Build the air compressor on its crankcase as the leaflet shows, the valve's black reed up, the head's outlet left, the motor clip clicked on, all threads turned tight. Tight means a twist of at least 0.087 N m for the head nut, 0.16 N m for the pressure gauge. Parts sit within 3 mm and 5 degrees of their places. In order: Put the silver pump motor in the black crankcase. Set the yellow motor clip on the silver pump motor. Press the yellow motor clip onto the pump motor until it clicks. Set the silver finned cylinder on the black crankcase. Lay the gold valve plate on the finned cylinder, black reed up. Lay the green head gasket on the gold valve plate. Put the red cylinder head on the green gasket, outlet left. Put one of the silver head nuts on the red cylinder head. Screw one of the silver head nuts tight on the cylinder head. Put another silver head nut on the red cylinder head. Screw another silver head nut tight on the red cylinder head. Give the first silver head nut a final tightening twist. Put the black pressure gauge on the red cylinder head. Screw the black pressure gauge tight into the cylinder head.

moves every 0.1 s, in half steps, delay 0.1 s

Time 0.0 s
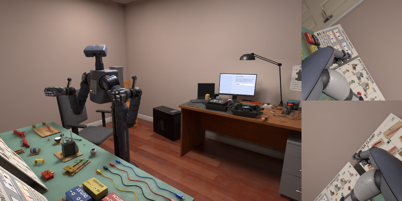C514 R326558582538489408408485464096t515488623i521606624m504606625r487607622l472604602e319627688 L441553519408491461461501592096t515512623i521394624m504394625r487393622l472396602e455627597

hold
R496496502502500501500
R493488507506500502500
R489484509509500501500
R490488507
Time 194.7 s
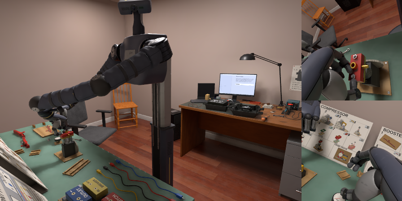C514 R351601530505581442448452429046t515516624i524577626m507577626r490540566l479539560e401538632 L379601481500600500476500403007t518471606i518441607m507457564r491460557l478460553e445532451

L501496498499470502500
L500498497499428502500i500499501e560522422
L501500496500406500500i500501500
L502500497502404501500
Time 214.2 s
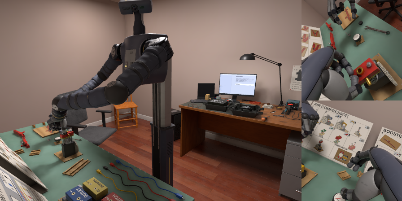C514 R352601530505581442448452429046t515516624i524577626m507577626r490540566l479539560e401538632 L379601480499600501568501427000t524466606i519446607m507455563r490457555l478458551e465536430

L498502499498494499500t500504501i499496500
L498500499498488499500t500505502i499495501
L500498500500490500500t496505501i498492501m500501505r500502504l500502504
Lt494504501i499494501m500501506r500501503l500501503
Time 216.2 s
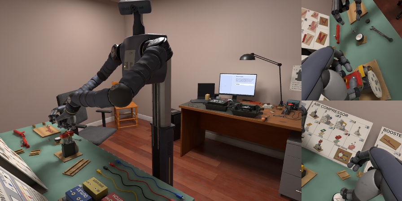C514 R351601529505581442448452429046t515516624i524577626m507577626r490540566l479539560e401538632 L387600489500600500585500447007t518468607i518437607m507456574r490460566l478461560e470538427

L500500497500488500500
L501502496500472500500
L502502497501452498500
L503502495501440498500
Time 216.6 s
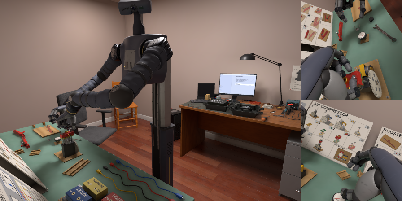C514 R351601529505581442448452429046t515516624i524577626m507577626r490540566l479539560e401538632 L387600488500600500589500455006t518468607i518437607m507456574r490460566l478461560e471540428

L502502497500448500500
L501502498499462502500
L500504500499480502500
L500510500500494500500
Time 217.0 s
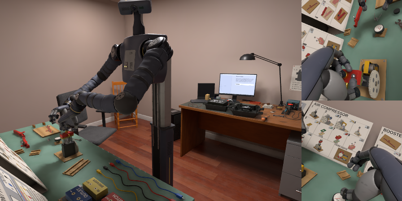C514 R351601529505581442448452429046t515516624i524577626m507577626r490540566l479539560e401538632 L387600487500600500599500488006t518468607i518437607m507456574r490460566l478461560e474548433

L498512499
L501512498t500496500i500503501
L501512498i500504501
Lt500497501i500504501
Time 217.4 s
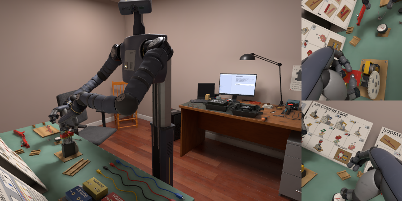C514 R351601529505581442448452429046t515516624i524577626m507577626r490540566l479539560e401538632 L387601488499600501600501493006t518468606i518438607m507456574r490460566l478461560e474549434

Lt500502501i500504501
L501514498i500504501
Lt500501500i500504501
Li500504501
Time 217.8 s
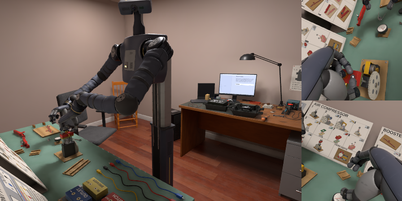C514 R351601530505581442448452429046t515516624i524577626m507577626r490540566l479539560e401539632 L387601488499600501600501493003t517468606i519444607m507456574r490460566l478461560e474549434

Li500504501
R498500499 Lt500496499i500502499
Lm500500498r500499499l500500498
Lr500499498
Li501503499m500500497r500500498l501499498
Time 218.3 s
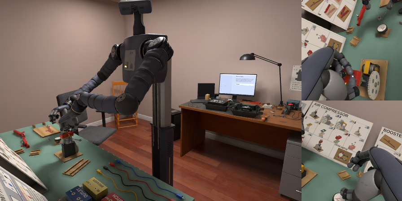C514 R351601529505581442448452429046t515516624i524577626m507577626r490540566l479539560e401539632 L387601488499600501600501493001t517467606i519446607m507456574r490460566l478461560e474549434

Lt501497498i501505498r500500498l501499498
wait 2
Lt500495497i501507497m500500498r500500498l500500499
L500512500500502497500
L498512499500518497500e495484489
L498512499498534499500t501493496i502508496r500499499l500500499e492472480
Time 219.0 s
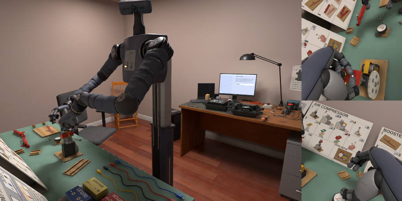C514 R351601529505581442448452429046t515516624i524577626m507577626r490540566l479539560e401538632 L387601488499600501600501493000t517466606i519445607m507456570r490459562l479460556e474549433

L500514500498542499500
L499514502500542497500t500492496i501509496m500500499
L499512502500544497500i500510495r500500499
L499512502498544499500t501491495m500500499
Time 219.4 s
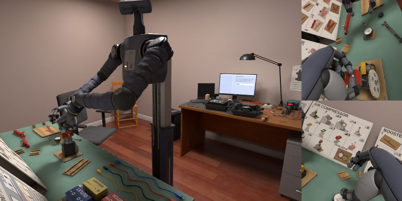C514 R351601529505581442448452429046t515516624i524577626m507577626r490540566l479539560e401538632 L387601488500600500593500463000t517466606i519445607m507456569r490459561l478460555e472542429

L500514500498542499500
L500514500501542498500t501490494i502511494m500500499l500499499
L499514502501544498500
L500514503498544499500t501488494i502513493r500499499
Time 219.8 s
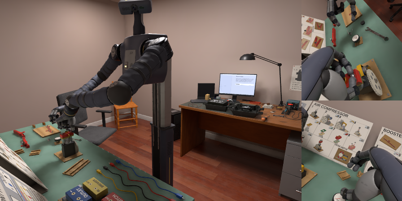C514 R351601529505581442448452429046t515516624i524577626m507577626r490540566l479539560e401538632 L387601488500600501577501436000t518466606i520445607m507456568r490459560l478460554e469536427

L500512503498540499500
L502512501500536497500t501487493i501513492m500500499
L502514501500534497500
L502514501500532500500t501486492i503514491r499500499l501500499
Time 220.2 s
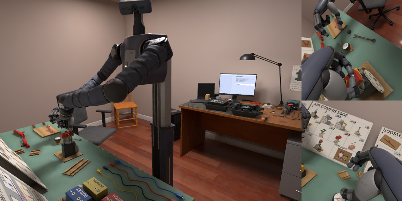C514 R351601529505581442448452429046t515516624i524577626m507577626r490540566l479539560e401538632 L387601488500600500556500417000t518466606i520445607m507456567r490458559l478459554e465534428

L502514501500532500500
L502514501498534499500t501485491i503515490m500499499r500500499l500500499
L502514501498534499500
L502514501500532500500t501484490i503516490m500500499r500500499
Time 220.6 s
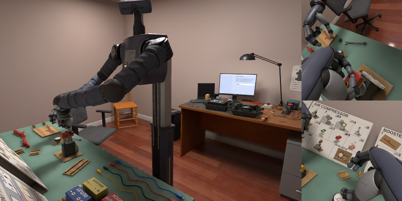C514 R351601529505581442448452429046t515516624i524577626m507577626r490540566l479539560e401538632 L387601489500600500539500408000t518466606i519445607m507456566r490458559l479459553e462534431

L502512501500520500500t502483489i504517489
hold
hold
L503512500498514499500t502481489i504518488m500499499r500499499l500499499
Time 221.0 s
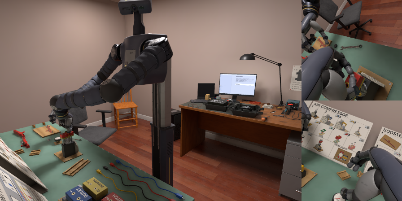C514 R351601529505581442448452429046t515516624i524577626m507577626r490540566l479539560e401538632 L387601489500600500525500403000t518466606i519445607m507456565r490458558l478459553e460535433

L502514501498528499500
L502514501500534497500t502481487i505519486m500500499r500499499e475496524
L503514500501534498500
L503514500500534500500t502480487i505520486m500500499r500500499l501500499
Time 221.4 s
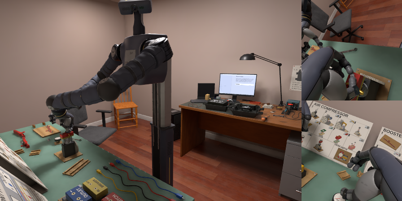C514 R351601529505581442448452429046t515516624i524577626m507577626r490540566l479539560e401538632 L387601489500600500510500400001t518466606i519445607m507455564r490457557l478458552e456534436

L502512501500532500500
L503512500500520500500
hold
L503514500
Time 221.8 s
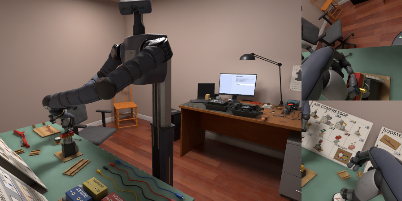C514 R351601530505581442448452429046t515516624i524577626m507577626r490540566l479539560e401538632 L387601489500600500490500400001t519466606i519445607m507455563r490457556l478458551e453533440

hold
Lt500484490i503516489
L503512500500506497500t500494497i501506497
L503510500t500501500i500499500
L503506500500506500500t500502500i500498500
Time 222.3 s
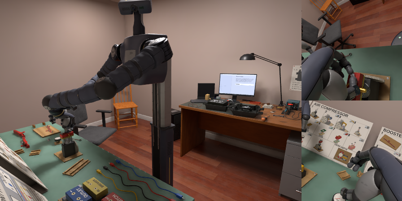C514 R351601529505581442448452429046t515516624i524577626m507577626r490540566l479539560e401538632 L387601489500600500489500401001t520466606i519445607m507455563r490457556l478458551e452533440

L503502500500502500500t500504501i500497500
L500498500500494500500t499505502i499496501
L498494499500480500500t499505501
L498496496500448500500
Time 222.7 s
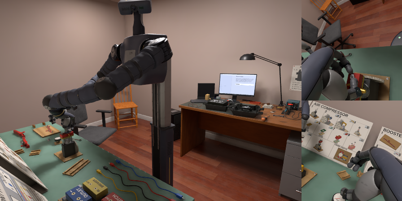C514 R351601529505581442448452429046t515516624i524577626m507577626r490540566l479539560e401538632 L387601489500600500492500400007t520470607i518441607m507455563r490457556l478458551e453533440

L500498497500424500500t499502499i500499500e550498447
L501498498502444501500t500499500i500498500m500500502r500501501l500501501
L500498500502478501500t499497500i500498500m500501505r500501504l501502503
Li500498500m499500506l500502505
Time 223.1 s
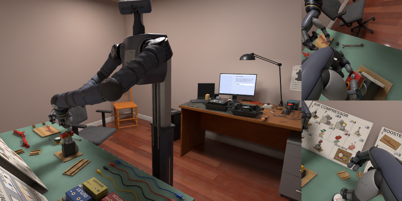C514 R351601529505581442448452429046t515516624i524577626m507577626r490540566l479539560e401538632 L387600488500600500531500405009t519471607i518439608m507455565r490458557l478459552e460533432

L499500502m499500506r500501507l500501503
Lm500500505l500500502
L501500498500498500500m500501504r500501504l500500502
L501500498500484500500m500500502r500500502
